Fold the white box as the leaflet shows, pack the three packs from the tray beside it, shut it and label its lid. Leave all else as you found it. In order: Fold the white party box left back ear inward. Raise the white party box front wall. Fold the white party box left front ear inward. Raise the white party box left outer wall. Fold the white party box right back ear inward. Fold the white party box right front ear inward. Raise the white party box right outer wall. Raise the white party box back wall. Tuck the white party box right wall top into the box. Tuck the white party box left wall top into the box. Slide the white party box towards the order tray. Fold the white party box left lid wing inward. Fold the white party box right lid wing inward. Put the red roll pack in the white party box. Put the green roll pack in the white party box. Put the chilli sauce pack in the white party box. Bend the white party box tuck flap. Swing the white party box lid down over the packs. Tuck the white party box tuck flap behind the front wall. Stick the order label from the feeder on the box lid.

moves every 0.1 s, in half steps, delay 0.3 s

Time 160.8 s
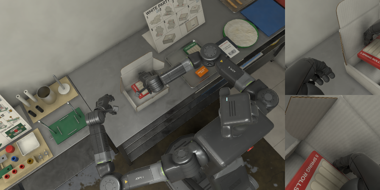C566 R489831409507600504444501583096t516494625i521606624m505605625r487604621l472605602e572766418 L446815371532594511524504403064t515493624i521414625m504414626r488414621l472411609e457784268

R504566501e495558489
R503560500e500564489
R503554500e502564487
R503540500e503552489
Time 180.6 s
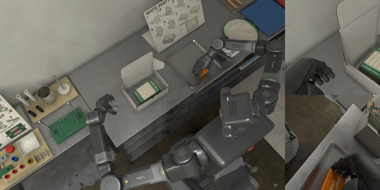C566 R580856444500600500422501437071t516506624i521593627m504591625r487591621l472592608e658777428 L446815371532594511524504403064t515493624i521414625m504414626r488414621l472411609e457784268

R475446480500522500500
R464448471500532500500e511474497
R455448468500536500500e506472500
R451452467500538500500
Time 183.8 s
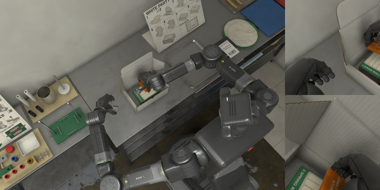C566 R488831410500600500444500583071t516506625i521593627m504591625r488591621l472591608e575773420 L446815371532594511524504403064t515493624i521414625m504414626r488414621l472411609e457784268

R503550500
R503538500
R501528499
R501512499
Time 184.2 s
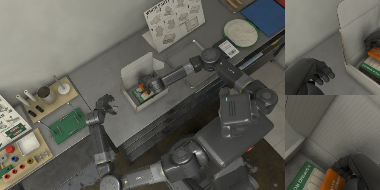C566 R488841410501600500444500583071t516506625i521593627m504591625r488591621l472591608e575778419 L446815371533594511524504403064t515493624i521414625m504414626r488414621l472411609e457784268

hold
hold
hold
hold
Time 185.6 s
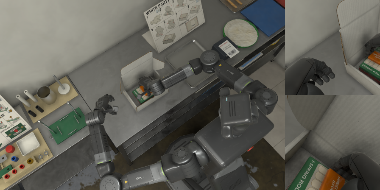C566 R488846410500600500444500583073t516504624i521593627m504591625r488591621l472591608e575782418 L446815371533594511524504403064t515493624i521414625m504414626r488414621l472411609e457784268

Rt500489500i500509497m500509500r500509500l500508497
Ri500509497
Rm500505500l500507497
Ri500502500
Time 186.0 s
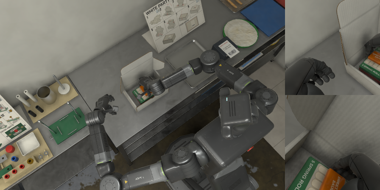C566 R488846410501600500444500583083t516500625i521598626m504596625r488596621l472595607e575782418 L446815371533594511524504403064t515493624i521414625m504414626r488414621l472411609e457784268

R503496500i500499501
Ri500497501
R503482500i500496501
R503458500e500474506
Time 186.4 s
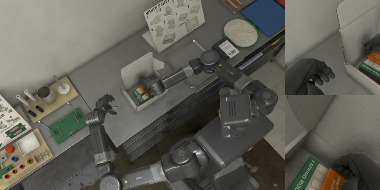C566 R488846410501600500444500583096t516492624i521605624m504601625r488602621l472601604e575782418 L446815371533594511524504403064t515493624i521414625m504414626r488414621l472411609e457784268

R506432497e501458510
R511414492501500501500e504452513
R521404488503500503500e508450514
R534400484507500504500e518448519
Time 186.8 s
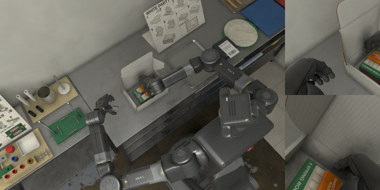C566 R488841410500600500444500583092t516492624i521597627m504601625r488602621l472602604e575780419 L446815371533594511524504403064t515493624i521414625m504414626r488414621l472411609e457784268

R543402481510500507500e520448517
R546404481510500507500e520450514
R537422484508500506500e514460509
R520460492e506478503
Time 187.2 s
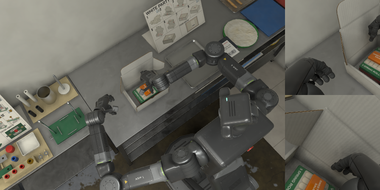C566 R494819406497600504444494583092t516492624i521597627m504601625r488602621l472602604e579767423 L446815371533594511524504403064t515493624i521414625m504414626r488414621l472411609e457784268

hold
hold
hold
R497460503506500503500t499502500m500497500r500497500l500502499
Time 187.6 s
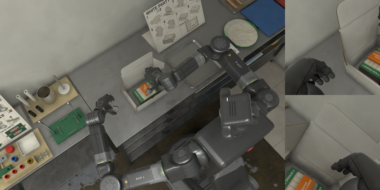C566 R498809405494599508444490582092t516492624i521597627m504601625r488602621l472602604e581762425 L446815371533594512524504403064t515493624i521414625m504414626r488414621l472411609e457784268

R493420507510500507500t499508500i500499498m500491500r500491500l500498501
R490398510511500509500t500511500i500496498m500488500r500487500l500494503
R491402511513500507500t500511499i500494498m500488500r500487500l500492504e500444492
R486408517513500507500t500510499i500492499m500488500r500488500l500496502
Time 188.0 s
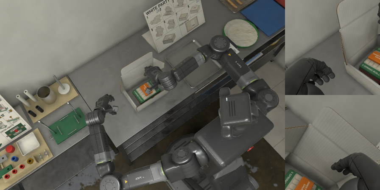C566 R497802406492599512444486582087t515495625i521597627m504598625r488598621l472602603e581758424 L446815371533594511524504403064t515493624i521414625m504414626r488414621l472411609e457784268

R480414525513500510500t500512500i500488500m500488500r500488500l500494503
R474426539513500510500t500513500i500486500m500488500r500488500l500490502
R467438555515500510500t500512500i500487500m500488500r500489500l500489502
R461470563511500509500t500509500i500488500m500495500r500495500l500489501e494492494
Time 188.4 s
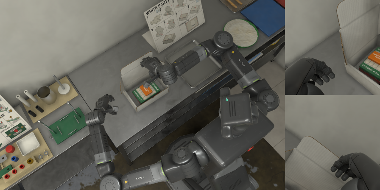C566 R494785409488597519445477581064t515508624i521589625m504584625r488583621l472595607e581750423 L446815371533594512524504403064t515493624i521414625m504414626r488414621l472411609e457784268

R459498564508500506500t500502500i500496500m500495500r500496500l500488500e489504494
R474508542t500502500i500496500l500489500
Rt500502500m500498500l500496500
R503498500t500501500i500499500l500497500
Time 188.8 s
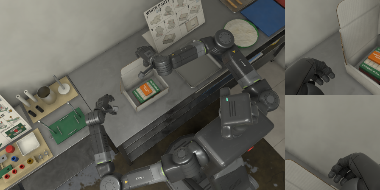C566 R486776420482595527447468578036t515521624i521572625m504572625r488572621l472581609e581745421 L446815371532594512524504403064t515493624i521414625m504414626r488414621l472411609e457784268

Rt500506499i500497499m500498499
Rt499500500i500501500m499500500
Rt500505499i500498500m500499500
R503500500t500500501i500500501m500498501r500498500l500497500
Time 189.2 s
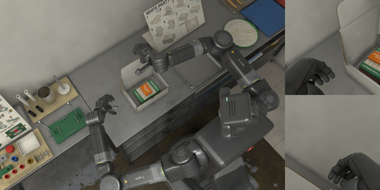C566 R483777424481594528447466578031t515523624i521570625m504569625r488570621l472572609e580746421 L446815371532594512524504403064t515493624i521414625m504414626r488414621l472411609e457784268

R501512501t500503500i500497500m500496500r500495500l500495500
R500524503t500503500i500496500m500495500l500495500
R500532506t500504500i500495500m500495500r500495500l500494500
R500534506t500503500i500496500m500495500r500495500l500494500
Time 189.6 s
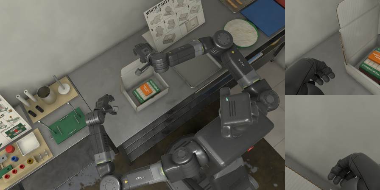C566 R483778424481594528447466578027t515526624i521568625m504567625r488568621l472569609e580747421 L446815371533594511524504403064t515493624i521414625m504414626r488414621l472411609e457784268

R500532506t500503500i500496500m500495500r500495500l500494500
R500530503t500503500i500495500m500495500r500495500l500494500
R501518501t500503500m500495500r500495500l501494500
Rt500504500i500495500m500495500r500495500l501494500
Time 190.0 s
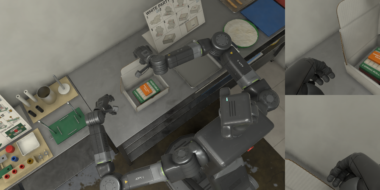C566 R482785425481594528447466578017t515530624i521563625m504561625r488561622l472562609e579751422 L446815371533594511524504403064t515493624i521414625m504414626r488414621l472411609e457784268

Rt500504500i500495500m500495500r500495500l500495500
Rt500504500i500495500m500495500r500495500l500500499
Rt500504500i500495500m500496500r500495500l500501500
Rt500504500i500495500
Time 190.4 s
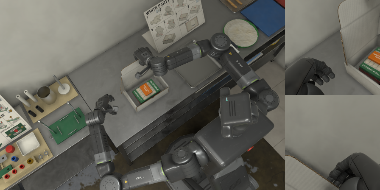C566 R482787426481594528447466578007t515534624i521557625m504555626r488555622l472555610e579753422 L446815371533594512524504403064t515493624i521414625m504414626r488414621l472411609e457784268

Rt500505499i500498499m500498499r500499499
Rt501514495i500494497m501496498r500497499l500499500
Rt503523490i499490495m501493496r500496498l500498499
Rt503523490i499489495
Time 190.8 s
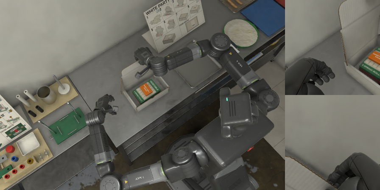C566 R482787426481594528447466578001t515536625i521552626m504552626r488553622l472556610e579753422 L446815371533594511524504403064t515493624i521414625m504414626r488414621l472411609e457784268

Rt503524490i499488495m500491496r501495498
hold
hold
hold
R507500496511500509500
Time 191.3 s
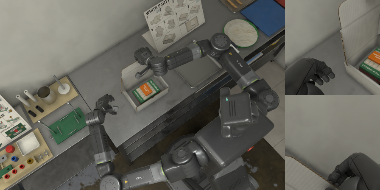C566 R482787426481594528447466578000t515539624i521551625m504551626r487552622l472555609e579753422 L446815371533594511524504403064t515493624i521414625m504414626r488414621l472411609e457784268

R511504489524500516500e503498503
R513506485529500522500
R513508485529502522500
R514512483527502519500
R516514482524500516500
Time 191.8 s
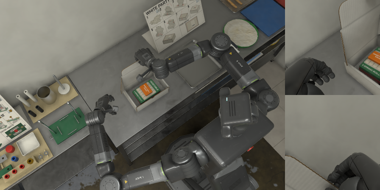C566 R483787425476591535449458574000t515539624i522551625m503551626r487552622l472555609e580753423 L446815371533594511524504403064t515493624i521414625m504414626r488414621l472411609e457784268

R517518480520500514500m502491495r501493497l501499500
R516520482520502514500
R516524482520502514500
R514528483520500514500e482520490
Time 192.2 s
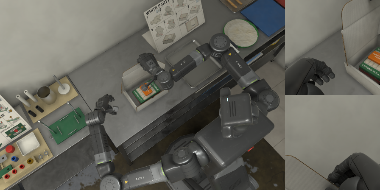C566 R485788422465578552456438564000t515539624i522552625m503551626r487553622l472555609e580754423 L446815371533594512524504403064t515493624i521414625m504414626r488414621l472411609e457784268

R513530485518500513500e480520488
R510532487518500513500t502522490m499490494e479524487
R507530493513502510500e485522490
R504528496508502509500e486518491
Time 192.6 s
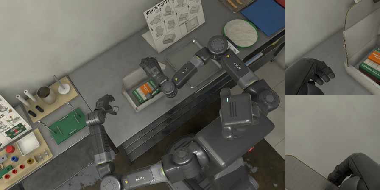C566 R487789418457566562463425554000t515539624i522552625m505552626r487553622l473556609e578757422 L446815371532594512524504403064t515493624i521414625m504414626r488414621l472411609e457784268

R506524497507500507500
R506522497507500504500
R504512499
hold
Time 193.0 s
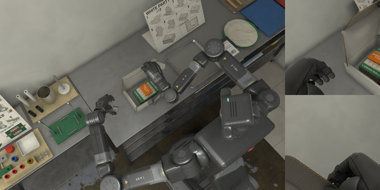C566 R489792415453555569469417546000t515540624i522552625m503552626r487553622l473555609e575760420 L446815371532594512524504403064t515493624i521414625m504414626r488414621l472411609e457783268

hold
hold
R504518499506500506500t502519492i498491496m502492496e493530496
R507530493513500510500t502516494i498493497m502493497e496556496
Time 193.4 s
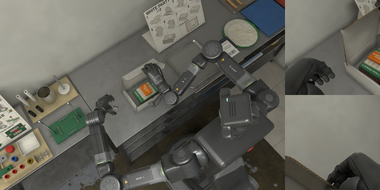C566 R489794415452552571471414542000t515539624i522551625m503551625r487552622l473554609e574761420 L446815371532594512524504403064t515493624i521414625m504414626r488414621l472411609e457784268

R510540490517500512500t502514495i499494498r501495498e492566491
R509538492517500512500t502513495i500495498m500493497r501496498e496564490
R507540496513500510500t501513495e500566492
R503536500507502507500t501512495i500496498m500494497r501497499e507564493
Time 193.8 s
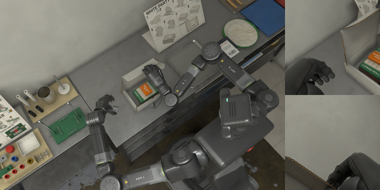C566 R490797414449545574474411537000t515538624i520551625m505552625r487551621l473554609e574769419 L446815371532594512524504403064t515493624i521414625m504414626r488414621l472411609e457784268

R500538506504502504500t501513496i500497499m500495498r500498499e507558493
R498538510504500501500t501513496i500498499r500499500e510556493
R496540513504500501500e513556493
R494538517501500501500e514554492
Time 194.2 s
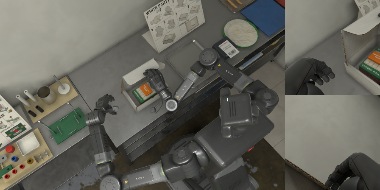C566 R491803413447536577480407530000t515536624i521551624m504552625r488550621l473554609e574778418 L446815371532594512524504403064t515493624i521414625m504414626r488414621l472411609e457784268

R496532515499500501500i499494498m501492497e513542493
R498522510e510530496
R503510503e510522499
R506500500494500497500t501515495i500494498e511516500
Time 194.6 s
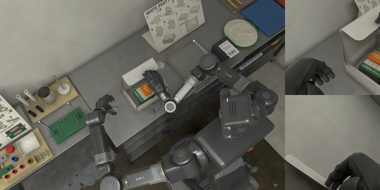C566 R489809414447530579483405525007t515534625i521553625m503557627r487552622l473554609e577790417 L446815371532594512524504403064t515493624i521414625m504414626r488414621l472411609e457784268

R509492494493500496500t501513496i500495498e514514503
R510486493490500496500t501514495i500494498e517518503
R509490494e513514502
Re506506500
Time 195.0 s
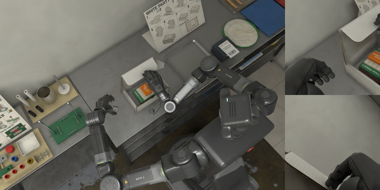C566 R489810414447530579483405525007t515533625i521553625m504558628r487552622l473554609e578792417 L446815371532594512524504403064t515493624i521414625m504414626r488414621l472411609e457784268

R504502501
R503504503499500499500
hold
R504492501494500497500t500507498i500497499m500496498r500499499 Lt500495500i500505500m500505500r500505500l500504500
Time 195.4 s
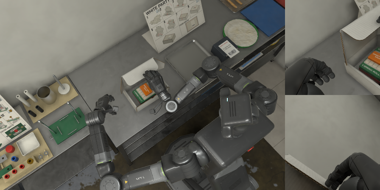C566 R490807413447534578481406528005t515535625i521553625m504556627r487552622l473554609e581795417 L446815371532594512524504403064t515493624i521414625m504414626r488414621l472411609e457784268

R504472499490500493500t500499500i500499500m500500501r500501500e510504504
R504456501486500491500i500501500m500501500l500501500e511502509 Lt500495500i500505500m500505500r500505500l500504500
R501452504485500490500t500498500i500502500m500503500r500502500l500502500 Lt500495500m500501500
R501452501483500488500t500497500i500503500m500504500r500503500l500503500 Lt500486498i500507499m500504499
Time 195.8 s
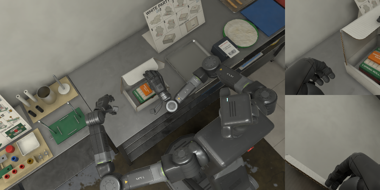C566 R491805413448537577479407530005t515535624i521553626m504555627r487552622l473554609e582794418 L446815371533594512524504403057t515489624i521418625m504417626r488417622l472415610e457784268

R504454496482500487500t500496500i500503500m500504500r500503500l500504500 Lt500498500i500502500m500502500l500501500
R519454488479500487500t500492500i500510500m500510499r501508499l500507500 Lt500503500i500499500m500501500
R538452479476500484500t500488500i500514500m500511499r500512500l499513501e501476510 Lm500499500
R557452478472500483500t500485500i500517500m500514498r500516500l499517501e510474516 Lm500499500
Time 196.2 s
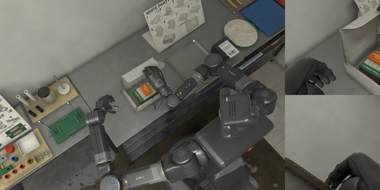C566 R491797413451548572473412540010t515532624i521556626m504559628r487555622l473557609e582793419 L446815371533594511524504403043t515480624i521423625m504421625r488419622l472417610e457784268

R574458484469498480500t500486500i500516500m500513499r500518500l501514500
R583478503468494478500t500492500m500510499r500514500l500513499 L495494524501508499500
R580506525468490481500t500497500 L484488563501522496500
R576524541468486481500 L484486593502526493500
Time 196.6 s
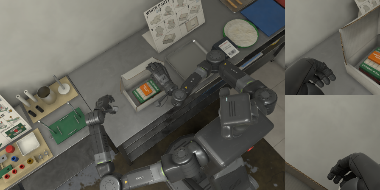C566 R501788409458569560461427557043t515516625i521574626m504575626r488572622l473575610e585787423 L446815371533594512524504403051t515486624i521420625m504420625r488419622l472417610e457784268

R571532548468484481500e606512531 L500492600500522494500
R571532545468484481500e609506526 L514498592500512497500
R574532542466486483500e613504519 L526500584
R572530539466486483500 L530502574500500500500
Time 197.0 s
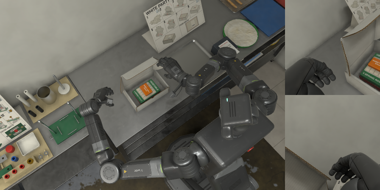C566 R515791413464584541448445566052t515513625i521580626m504580625r487580622l472582609e598790428 L444813384538592508511504401051t515486624i521420625m504420625r488419622l472417610e455788284

R567530541468484481500 L529502564
R556532546468482484500 L521502547
R540532550469480488500 L511502523
R518530553472476494500
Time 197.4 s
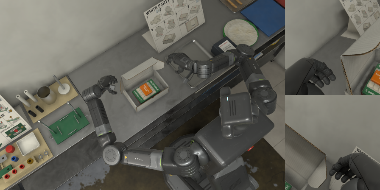C566 R531800422474596514434472569052t515513625i521580626m504580625r487580622l472582609e626791432 L449814403539592506507503400051t515486624i521420625m504420625r488419622l472417610e457789305

R498526555473472501500
R484526558473470504500
R475528560474470505500
R467526555477472505500
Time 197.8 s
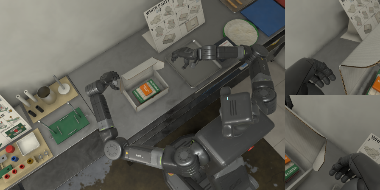C566 R536806431479597492423488563052t515513625i521580626m504580625r487580622l472582609e638790431 L450814406539592506508503400051t515486624i521420625m504420625r488419622l472417610e458789308

R456522543482478504500
R442514526489486503500
R426510510
R418506499500498500500
